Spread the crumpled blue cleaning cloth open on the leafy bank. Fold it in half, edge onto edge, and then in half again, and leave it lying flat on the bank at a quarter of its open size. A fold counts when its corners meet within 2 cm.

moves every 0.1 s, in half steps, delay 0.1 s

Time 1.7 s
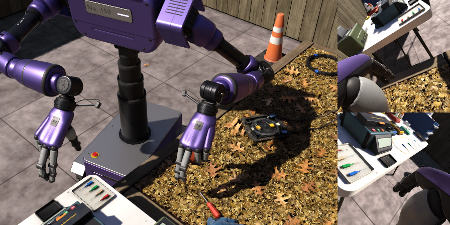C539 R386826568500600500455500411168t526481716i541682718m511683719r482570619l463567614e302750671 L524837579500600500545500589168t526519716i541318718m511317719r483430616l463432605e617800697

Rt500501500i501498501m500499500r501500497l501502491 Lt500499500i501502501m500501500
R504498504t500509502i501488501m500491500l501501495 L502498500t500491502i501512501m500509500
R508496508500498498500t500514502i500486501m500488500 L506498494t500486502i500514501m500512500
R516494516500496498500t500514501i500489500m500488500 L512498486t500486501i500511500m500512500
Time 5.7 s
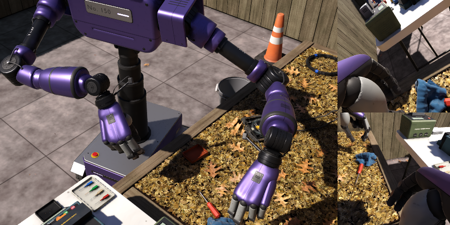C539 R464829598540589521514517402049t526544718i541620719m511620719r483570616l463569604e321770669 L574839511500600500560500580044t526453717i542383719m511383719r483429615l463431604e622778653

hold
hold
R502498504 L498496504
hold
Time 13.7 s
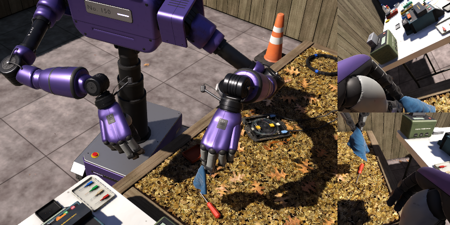C539 R464829598540589522514517403049t526544718i541620719m511620719r483570616l463569604e320770669 L539803545499600499548501588000t526431718i542411720m511409720r482424598l461427589e620787662

L438496576510534510500
L438498578510534510500
L438500578510534508500
L440500572510534508500
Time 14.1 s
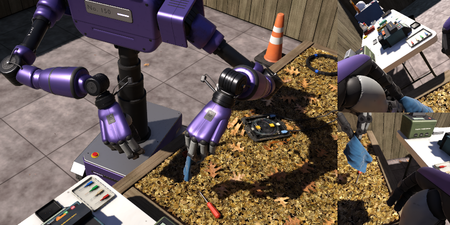C539 R464829598540589522514517403049t526544718i541620719m511620719r483570616l463569604e320770669 L525802562495600504568501573000t526431718i542411720m511409720r482424598l461427589e619790664

L446500564510530508500
L460498552510524508500
L474498536508516506500
L486498520504508504500
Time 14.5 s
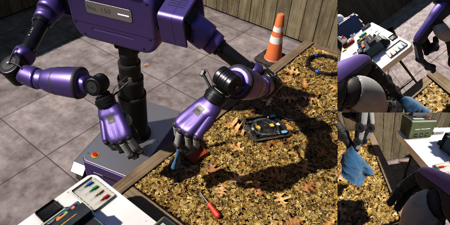C539 R464829598540589522514517403049t526544718i541620719m511620719r483570616l463569604e320770669 L517803572493599509579500561000t526431718i542411720m511409720r482424598l461427589e619789663

hold
L498498504
L500498502
L500498502502500502500
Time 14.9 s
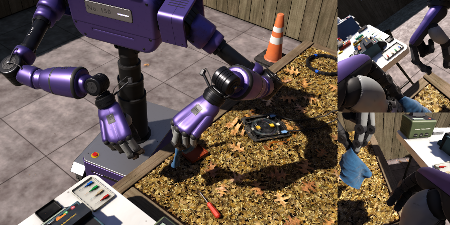C539 R464829598540589522514517403049t526544718i541620719m511620719r483570616l463569604e320770669 L515803574492599511581500559000t526431718i542411720m511409720r482424598l461427589e619789662

hold
hold
hold
hold
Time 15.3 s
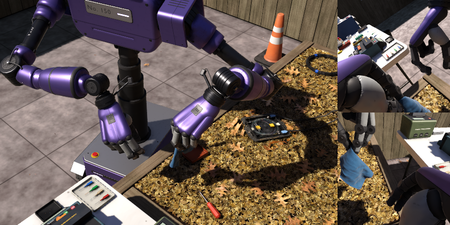C539 R464829598540589522514517403049t526544718i541620719m511620719r483570616l463569604e320770669 L515803574492599511581500559000t526431718i542411720m511409720r482424598l461427589e619789662

hold
hold
hold
hold
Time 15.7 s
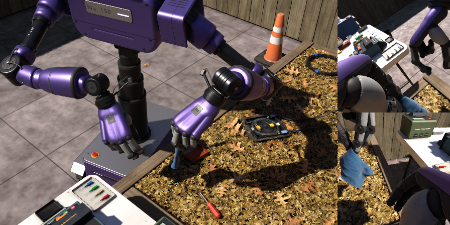C539 R464829598540589522514517403049t526544718i541620719m511620719r483570616l463569604e320770669 L515803574492599511581500559000t526431718i542411720m511409720r482424598l461427589e619790662

hold
hold
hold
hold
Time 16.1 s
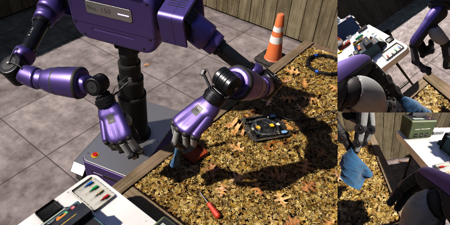C539 R464829598540589522514517403049t526544718i541620719m511620719r483570616l463569604e320770669 L515803574492599511581500559000t526431718i542411720m511409720r482424598l461427589e619790662

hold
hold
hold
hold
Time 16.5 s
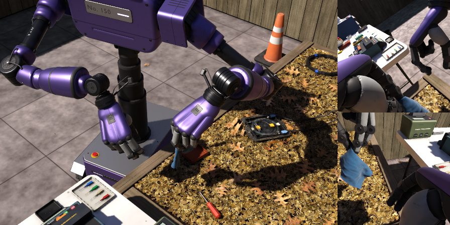C539 R464829598540589522514517403049t526544718i541620719m511620719r483570616l463569604e320770669 L515803574492599511581500559000t526431718i542411720m511409720r482424598l461427589e619790662

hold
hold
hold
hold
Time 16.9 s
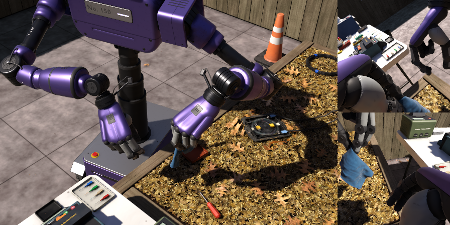C539 R464829598540589522514517403049t526544718i541620719m511620719r483570616l463569604e320770669 L515803574492599511581500559000t526431718i542411720m511409720r482424598l461427589e619790662

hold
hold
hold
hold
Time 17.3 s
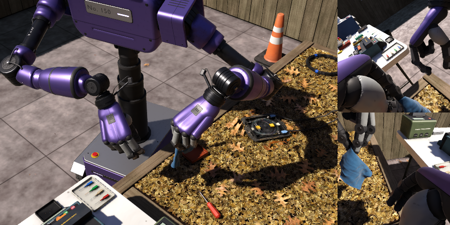C539 R464829598540589522514517403049t526544718i541620719m511620719r483570616l463569604e320770669 L515803574492599511581500559000t526431718i542411720m511409720r482424598l461427589e619790662

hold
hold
R502498500500500498500t500497500i500503500m500503500 L498498504500504500500
R502500498500502494500t500496500i500504500m500504500 L496498504500510500500
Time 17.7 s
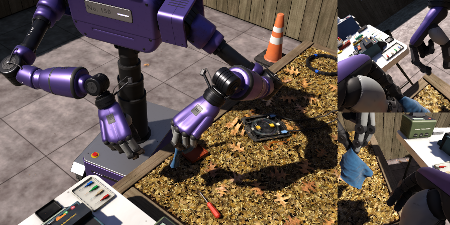C539 R464829598540589522514517403050t526544718i541620719m511620719r483570616l463569604e320770669 L515803574492599511581500559000t526431718i542411720m511409720r482424598l461427589e619790662

R500502494502502488500 L492498504500516500500
R502502492504500484500t500498500 L486498504500522500500
R502502486504502480500 L482498506500528500500
R504500484504502476500 L482498506500530502500
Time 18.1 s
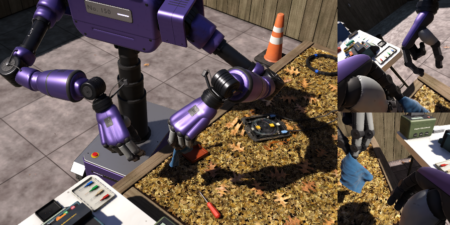C539 R465829596548585523516518403057t526540718i541623719m511624719r483570616l463569604e319774672 L513803574494599513588499547000t526431718i542411720m511409720r482424598l461427589e619787658

R502504486504504476500 L482498508500532502500
R502504484504504476500 L480498508498532502500
R504504486504504476500 L480498506498532502500
R504504486504504476500 L480498508500532504500
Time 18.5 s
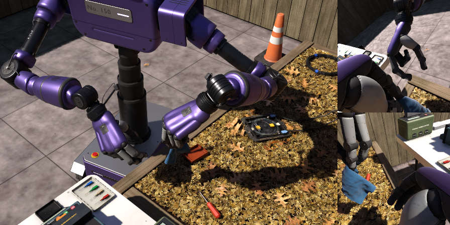C539 R466830592561575526518519403057t526540718i541624719m511624719r483570616l463569604e316781677 L508803575498599514597498523000t526431718i542411720m511409720r482424598l461427589e620779649

R504504484504506476500 L482498508500530504500
R504504484504506476500 L482498508500530504500
R506504486504504474500 L482498508500532504500
R506504486506504476500 L480496508500532504500
